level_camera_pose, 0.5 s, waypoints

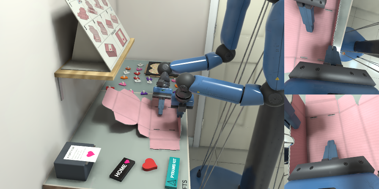R 95 683 1109, -11 78 -62, -99 -9 6, 0. L 178 645 1035, 1 92 40, 100 2 -6, 2. Base. Camera 704, 0 47 88, 100 -1 0
R524671527489578438401491506000 L545661509501592540600502494002 B500500500

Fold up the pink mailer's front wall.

R524673527490579439401491506000 L545662509503592539600500494030
